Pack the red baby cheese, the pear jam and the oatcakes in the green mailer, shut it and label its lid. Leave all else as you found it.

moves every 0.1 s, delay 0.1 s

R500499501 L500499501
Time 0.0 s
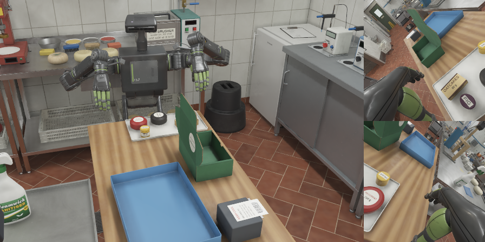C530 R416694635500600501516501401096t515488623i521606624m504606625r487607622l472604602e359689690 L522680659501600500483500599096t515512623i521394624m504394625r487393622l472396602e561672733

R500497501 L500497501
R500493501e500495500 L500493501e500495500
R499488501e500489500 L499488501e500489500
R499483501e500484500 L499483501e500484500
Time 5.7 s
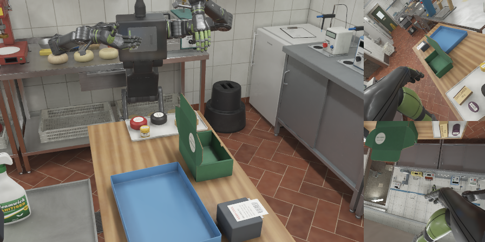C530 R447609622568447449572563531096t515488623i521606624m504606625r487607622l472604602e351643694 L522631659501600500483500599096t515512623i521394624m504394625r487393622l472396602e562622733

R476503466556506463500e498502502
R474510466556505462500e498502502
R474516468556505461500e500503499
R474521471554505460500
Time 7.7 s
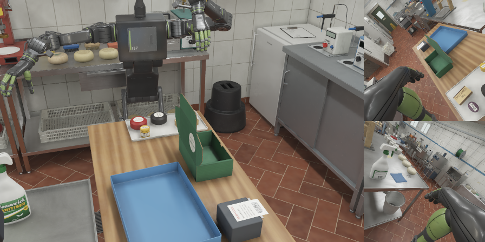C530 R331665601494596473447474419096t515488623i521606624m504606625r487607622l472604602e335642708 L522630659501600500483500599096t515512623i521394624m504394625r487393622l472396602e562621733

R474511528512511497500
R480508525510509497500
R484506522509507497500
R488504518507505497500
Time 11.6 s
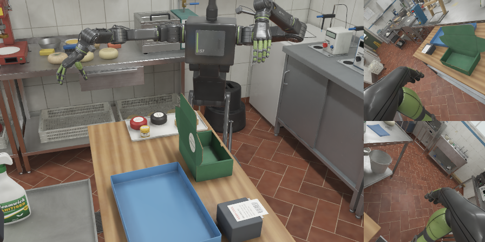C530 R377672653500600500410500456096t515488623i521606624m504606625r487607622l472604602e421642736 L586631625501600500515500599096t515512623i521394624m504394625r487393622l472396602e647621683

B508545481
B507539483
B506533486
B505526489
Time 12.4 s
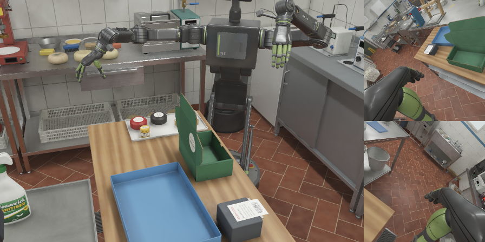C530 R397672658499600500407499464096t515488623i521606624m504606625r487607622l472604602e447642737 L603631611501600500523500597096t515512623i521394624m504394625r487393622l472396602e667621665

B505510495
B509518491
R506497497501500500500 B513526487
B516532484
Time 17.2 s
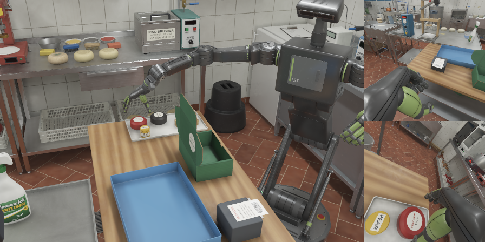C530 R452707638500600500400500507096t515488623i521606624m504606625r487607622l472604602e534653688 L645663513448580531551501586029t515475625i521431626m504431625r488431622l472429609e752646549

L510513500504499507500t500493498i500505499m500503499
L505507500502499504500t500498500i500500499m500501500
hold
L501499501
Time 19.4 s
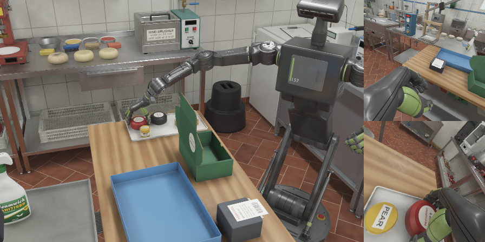C530 R452724639500600500400500507082t515496624i521593625m504593625r487588622l472591609e535659685 L650669513438571534549500587024t515473625i521433626m504434625r488433622l472431609e758645556

Rt500518501m500498500r500499500
R500498501m500496500
R500489502t501514501r500497500
R501476502i499491501
R503460501m501495500
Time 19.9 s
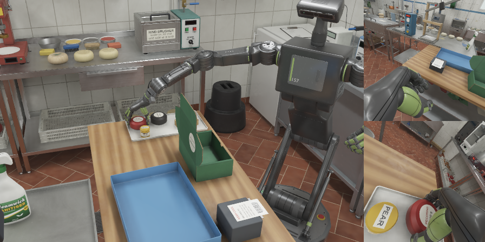C530 R452722639500600500400500507079t515500625i522594626m504595625r487590622l472591609e535658685 L649669513438571534549500587024t515473625i521433626m504434625r488433622l472431609e758645556

R509451499
R524456496500498500500
R538468493501496500500
R546481491500495500500e505490525
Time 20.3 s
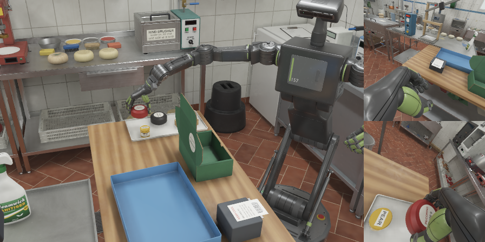C530 R456705638500600500400500506079t516500625i521593626m504595625r487590622l472591609e535652692 L649669513438571534549500587024t515473625i521433626m504434625r488433622l472431609e758645556

R550489490500495500500e506492523
R553493490500495499500
R553493489500495499500
R552494488500495499500
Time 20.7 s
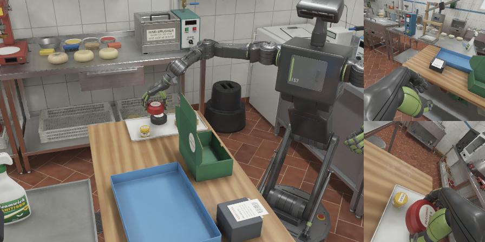C530 R477699634499600500400499499079t516500625i521593626m504595625r487590622l472591609e538649703 L649669513438571534549500587024t515473625i521433626m504434625r488433622l472431609e758645556

R552494486500495499500
R550494481500495499500
R547495476500494499500
R544497469500494499500t499515500i499492500r501497500
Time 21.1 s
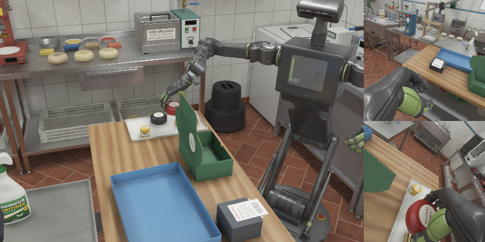C530 R499697627499600500400499491079t516500625i521593626m504595625r487590622l472591609e539649705 L650669513438571534549500587024t515473625i521433626m504434625r488433622l472431609e758645556

R540498464500494500500e490501469
R533499459500494500500
R528499456500494499500
R524500454500495499500
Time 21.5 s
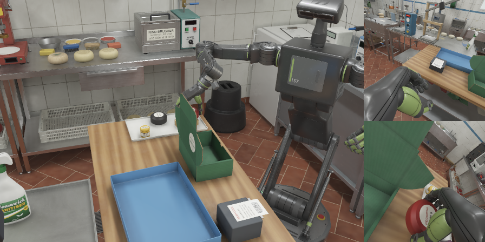C530 R516697611499600500402499482079t515500624i521593625m504595625r488589622l472591609e535650693 L650669513438571534549500587024t515473625i521433626m504434625r488433622l472431609e758646555

R521501453500495500500
R519501454500495500500
R517501458499496500500
R513501469499497500500
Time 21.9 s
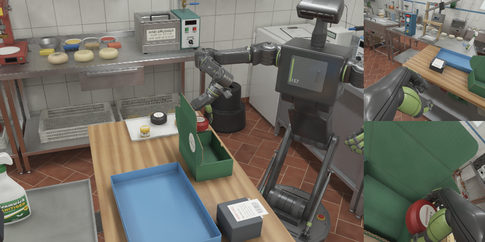C530 R526698590500600501403500475079t515500624i521593625m504595625r488589622l472591609e533653672 L650669513438571534549500587024t515473625i521433626m504434625r488433622l472431609e758646556

R509500480500498500500
R504498491
R501498498499499500500
hold
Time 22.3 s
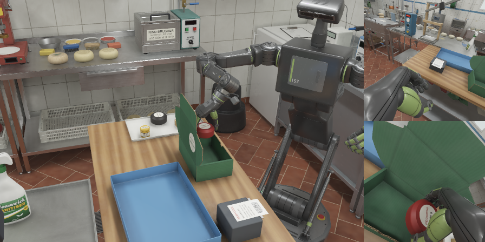C530 R530699580500600501404500472079t515500624i521593625m504595625r488589622l472591609e535654661 L650669513438571535549500587024t515473625i521433626m504434625r488433622l472431609e758646556

hold
hold
hold
R499499502
hold
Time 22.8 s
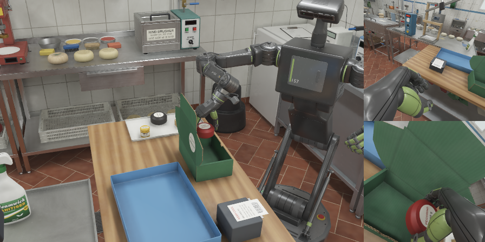C530 R530699580500600500404500471079t515500624i521593625m504595625r488589622l472591609e534654662 L650669513438571534549500587024t515473625i521433626m504434625r488433622l472431609e758646556

hold
hold
R493504499e500497499
R487511497e501501497
R488520498e501507499
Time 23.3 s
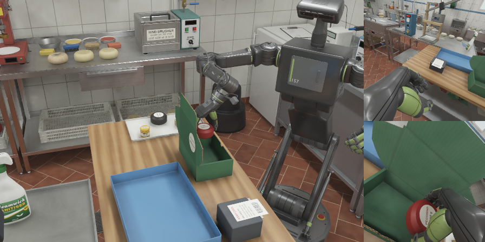C530 R528700580500600500404500471079t515500624i521593625m504595625r488589622l472591609e534654662 L650669513438571534549500587024t515473625i521433626m504434625r488433622l472431609e758646556

R493528499
R497532501
R500531501500500501500
R500527501
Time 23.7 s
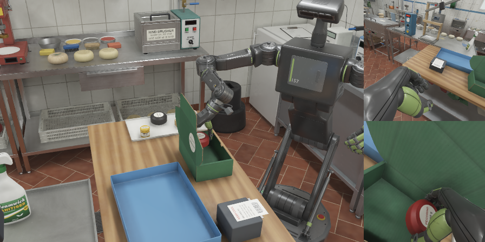C530 R525712579500600500404500471079t515500624i521593625m504595625r488589622l472591609e535658662 L650669513438571535549500587024t515473625i521433626m504434625r488433622l472431609e758646556

R500521501t501515501m500496500
R500515501
R501511501t500511501i500494501m500497500r500498500
R501506501t500504500i500498500m500499500r500499500
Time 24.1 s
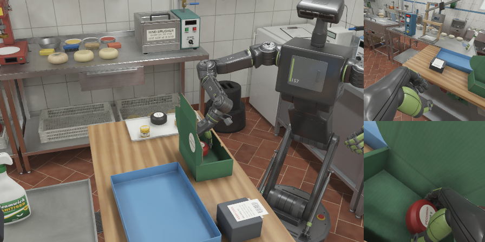C530 R524722579500600500404500471079t516500624i521593625m504595625r488589622l472591609e536663661 L650669513438571534549500587024t515473625i521433626m504434625r488433622l472431609e758646556

Rt499499500i500501500m500501500r500501500l500501500
R500500502t499497500i500503500m500503500r500504500l500503499
Rt500495500i500505500m500505500r500506500l500505498
Rt500495500i500505500m500505500r500510500l500508497
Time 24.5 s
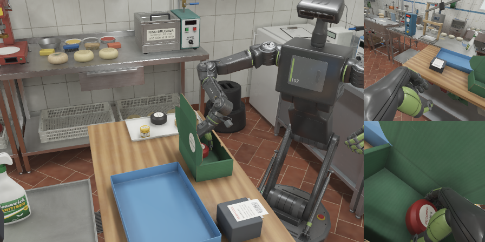C530 R525724578499600500404500471084t515497624i521595625m504596625r487591622l472592608e536664661 L650669513438571534549500587024t515473625i521433626m504434625r488433622l472431609e758646556

Rt500497500m500502500l500507497
R500497501r500504500
R500487501t500501500
R500475502e497486501
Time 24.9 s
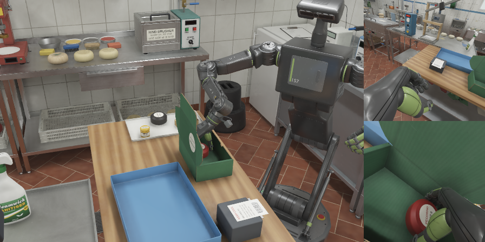C530 R525724579499600500404500471093t515493624i522600625m504600625r487600622l472599605e536664661 L650669513438571534549500587024t515473625i521433626m504434625r488433622l472431609e758646556

R500461502
R500453504t500506500i499494500m500494500r500495500l500495502
R499455516500498499500t500513500i499488500m500488500r500489500l500490504
R498463531500496499500i500488500m500488500r500489500
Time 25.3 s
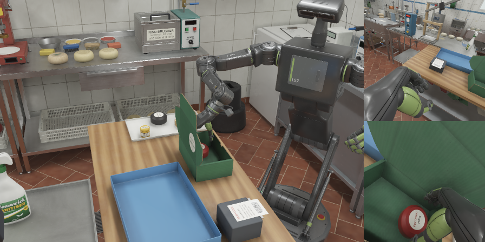C530 R525709579499600500404499471089t515495624i521599625m504599625r487599622l472599605e535657662 L650669513438571535549500587024t515473625i521433626m504434625r488433622l472431609e758645556

R497477544500494500500t500503500i500499500m500499500r500494500
R495489552500493500500t500508500i500496500m500497500r500496500l500497501
R491495554500492500500t500503500i500498500m500499500
R487497551500491500500t500509500i500494500m500496500
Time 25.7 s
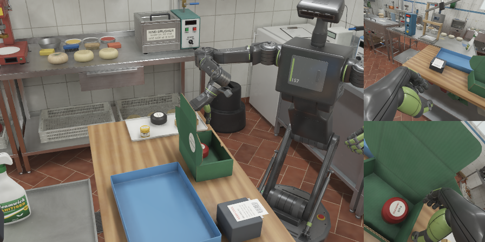C530 R523698596499600500407499463069t515506625i521590626m504590625r487589622l472590609e533652682 L650669513438571535549500587024t515473625i521433626m504434625r488433622l472431609e758645556

R476499545501490500500t500499500i501500500m500499500
R465500537501490500500t500497500i501500500m500499500
R456502524500491500500i500501500
R450505512500491500500
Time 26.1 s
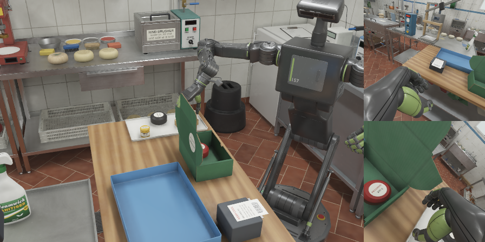C530 R513698616499600500413500450062t515510625i522586626m504587625r487587622l472589609e539649705 L650669513438571534549500587024t515473625i521433626m504434625r488433622l472431609e758646556

R448506504500492500500
R448506500500492500500e494499487
R448506498500492500500
R448505498500493501500
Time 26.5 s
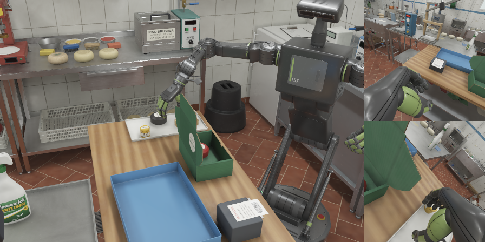C530 R491701619501600500421501439064t515507625i521586626m504587625r487587622l472589609e539649705 L650669513438571534549500587024t515473625i521433626m504434625r488433622l472431609e758646555

R451506499500493501500
R455505499500493501500
R466504498500495501500
R478503499500496500500
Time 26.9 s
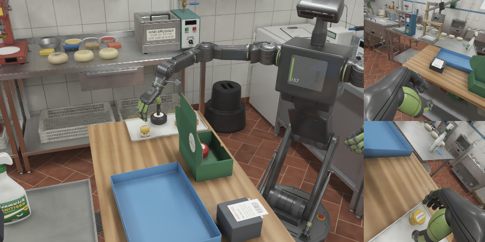C530 R468703619500600500428500431064t515507625i521586626m504587625r487587622l472589609e535651692 L649669513438571534549500587024t515473625i521433626m504434625r488433622l472431609e758645556

R490501499
hold
hold
hold
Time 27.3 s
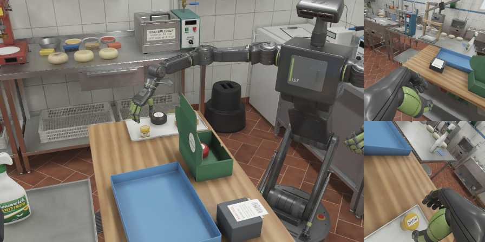C530 R462704618501600500430500428064t515507625i521586626m504587625r487587622l472589609e534653686 L649669513438571534549500587024t515473625i521433626m504434625r488433622l472431609e758645556

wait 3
R501498500
hold
R501498500
hold
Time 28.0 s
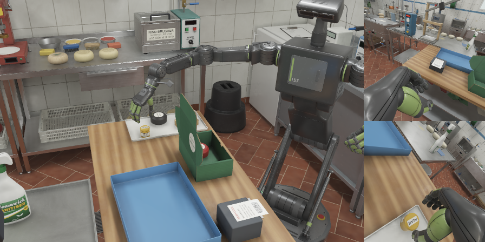C530 R462704618500600500430500428064t515507625i521586626m504587625r487587622l472589609e534653686 L650669513438571534549500587024t515473625i521433626m504434625r488433622l472431609e758645556

hold
R502509500
R503520500
R503529500
R502531500t500505500i500495500m500494500r500494500l500493500
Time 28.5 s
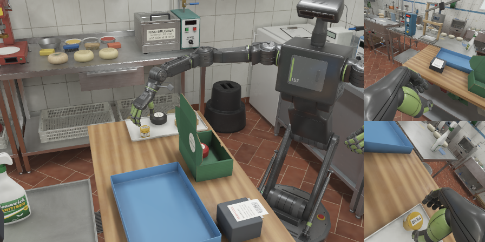C530 R463710618500600500430500428064t515507625i521586626m504587625r487587622l472589609e534654686 L650669513438571534549500587024t515473625i521433626m504434625r488433622l472431609e758645556

R502526500t500511500i500488500m500488500r500488500l500487500
R501517500500500501500t500511500i500488500m500488500r500488500l500488500
R500508501t500511500i500488500m500488500r500488500l500488500
R501503501t500510500i500488500m500488500r500488500l500493500
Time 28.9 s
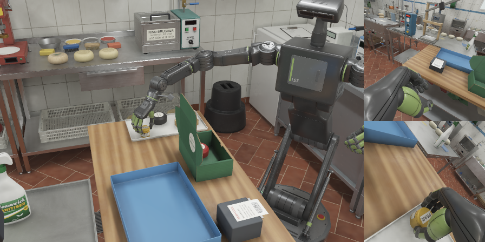C530 R463721617500600500430500428043t515517625i521575626m504575625r487575622l472576609e535659685 L649669513438571534549500587024t515473625i521433626m504434625r488433622l472431609e758645556

Rt500501500i500499500m500499500r500495500
Rt500508498i500498499m500499498
R501501501t501515497i500496498m500498498
Rt501516496i499493498m500496498
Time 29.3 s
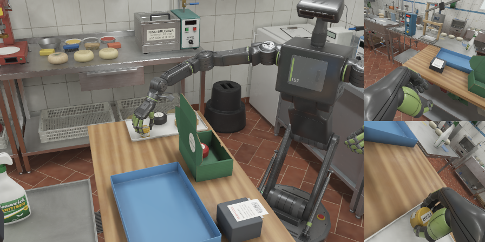C530 R463721618500600500430500428040t515518625i521572626m504574625r487568622l472570609e535659685 L650669513438571534549500587024t515473625i521433626m504434625r488433622l472431609e758645556

R501498500t500514498
R501488500t500514497m501495498
R501474501t500508499i500496499m501496499
R503459501t500509498i500495499e499481509
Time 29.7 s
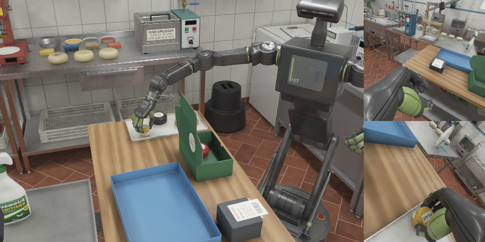C530 R463718617500600500430500428039t515520624i521572625m504575625r487568622l472570609e535659685 L649669513438571534549500587024t515473625i521433626m504434625r488433622l472431609e758645556

R509452502500499500500
R523456504500495500500t500511498i500494499m500495499
R537466505500492500500t500513498i500493499m500494499
R547477506500491500500
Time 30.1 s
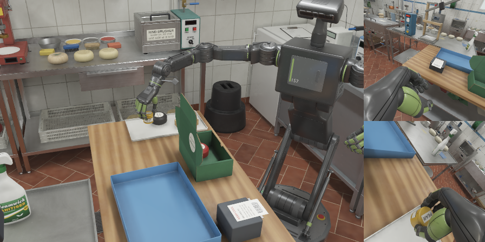C530 R470700618499600500434500425039t515520624i521572625m504575625r487568622l472570609e535651692 L650669513438571534549500587024t515473625i521433626m504434625r488433622l472431609e758646556

R551485507500490500500t501516497i499490498m500491498r500498500l500498500
R553491509500489499500r500497500l500497500
R553495510500489499500
R553497507500488499500
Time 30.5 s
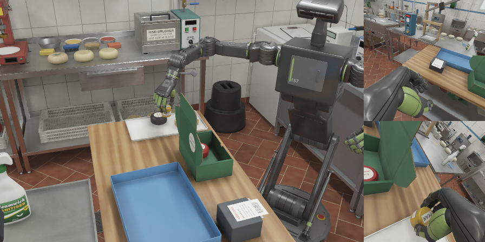C530 R492695622499600500446500416038t516520624i521571625m503574625r487567622l472568609e540648707 L650669513438571534549500587024t515473625i521433626m504434625r488433622l472431609e758646556

R552499501500488499500i500490498r500497499
R546501484500488499500
R539501467500488499500
R532501457500488499500
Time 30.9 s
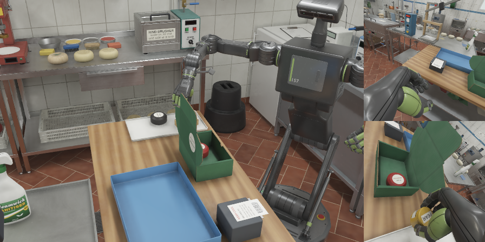C530 R513695618500600500462500408038t516519624i521571625m503573625r487565622l472567609e543647714 L650669514438571534549500587024t515473625i521433626m504434625r488433622l472431609e758646555

R527501454500489500500t500517496r500499500e484504462
R526500453500489500500
R526499454500489500500
R527500454500490500500
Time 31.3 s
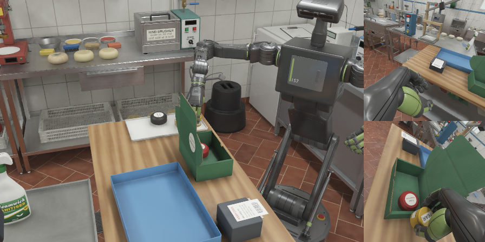C530 R524696597500600501478501402038t516519624i521571625m503573625r487566622l472567609e536649699 L649669513438571534549500587024t515473625i521433626m504434625r488433622l472431609e758646555

R526500454499490500500
R525500456499490500500
R523500460500491500500
R518499469500493500500t499517496m501492498e501501468
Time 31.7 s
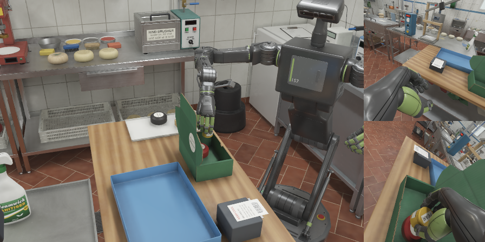C530 R535696577500600501493501400038t516519624i521571625m503573625r487566622l472567609e533652679 L650669513438571534549500587024t515473625i521433626m504434625r488433622l472431609e758646556

R512499480499495500500e501498479
R506499491
hold
L500497502500500500500
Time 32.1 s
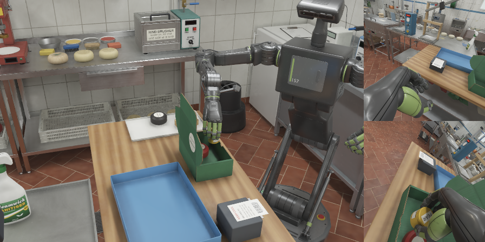C530 R540697569500600501500501400038t515519624i521570625m504573625r487566622l472567609e533652668 L650669513438571535549500587024t515473625i521433626m504434625r488433622l472431609e758646556

hold
hold
hold
R499499502
hold
